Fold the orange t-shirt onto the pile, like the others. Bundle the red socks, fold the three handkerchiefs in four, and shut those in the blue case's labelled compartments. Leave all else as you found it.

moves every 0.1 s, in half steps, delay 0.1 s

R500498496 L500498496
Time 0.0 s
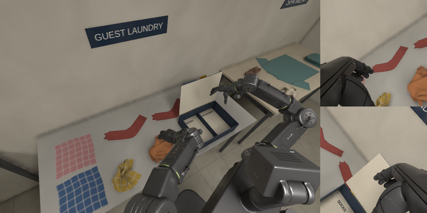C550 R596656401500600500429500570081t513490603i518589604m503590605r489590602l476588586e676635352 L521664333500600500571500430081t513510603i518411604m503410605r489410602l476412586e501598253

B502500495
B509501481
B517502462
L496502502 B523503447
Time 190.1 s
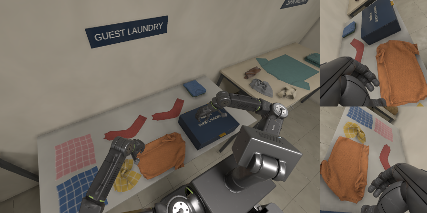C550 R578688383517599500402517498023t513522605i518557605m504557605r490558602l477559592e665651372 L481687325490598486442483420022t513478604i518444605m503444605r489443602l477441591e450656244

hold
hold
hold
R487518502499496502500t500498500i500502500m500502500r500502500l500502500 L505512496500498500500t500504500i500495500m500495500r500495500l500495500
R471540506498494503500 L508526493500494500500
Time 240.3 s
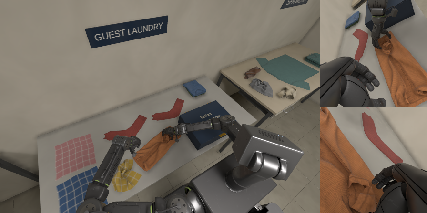C550 R528763390500600499411501545063t512501604i518577605m504577605r489578602l477579590e620693379 L473714344492599488446486417022t513478604i518444605m503444605r489443602l477441592e449664258

R502530497
R503518499
hold
hold
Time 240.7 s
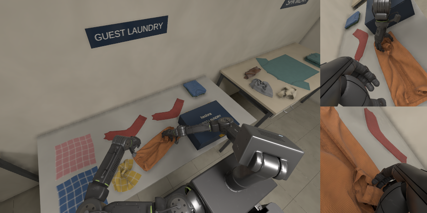C550 R528769390500600499411500545063t512501604i518577605m504577605r489578602l477579590e618696378 L473714344492599488446486417022t513478604i518444605m503444605r489443602l477441592e449664258

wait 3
R500498496t500507500i500494500m500495500r500495500l500495501
R499496495
R498494492i500494500m500495500r500495500
R498494492t500506500i500494500m500495500r500495500l500494500
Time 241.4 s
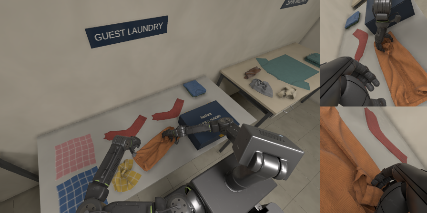C550 R528770390500600500411500545055t512506604i518573605m504573605r489575602l477574591e618696377 L473714344492599488446486417022t513478604i518444605m503444605r489443602l477441592e449664258

Rt500505500i500494500m500495500r500495500l500494500
Rt500505500i500494500m500495500r500495500l500494500
Rt500504500i500495500m500495500r500495500l499494500
Rt500504500i500495500m500495500r500495500l500494500
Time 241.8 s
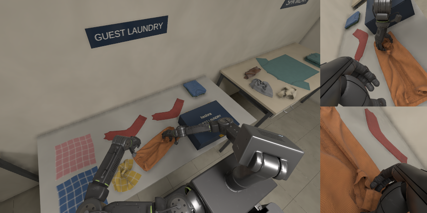C550 R527769389500600500411500545042t512512604i517566605m504567605r489568602l477567591e618696377 L473714344492599488446486417022t513478604i518444605m503444605r489443602l477441592e449664258

Rt500504500i500495500m499495500r500495500l500494500
Rt500504500i500496500m499495500r500495500l500494500
Rt500504500i500496500m500495500r500495500l500495500
Rt500504500i500496500m500495500r500495500l500495500
